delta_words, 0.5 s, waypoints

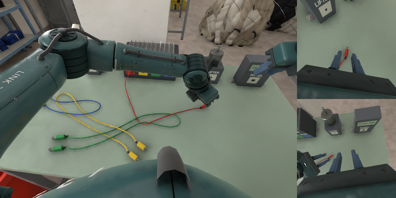R 350 266 351, -1 86 51, 100 -1 2, 30. L 211 408 360, 44 87 24, 48 -1 -88, 31. Base. Head 7 48. Camera 1275, 0 74 67, 100 0 0

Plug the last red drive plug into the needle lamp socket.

R right 0 L right 5 down 30 away 1 tipaway 0 B500500500
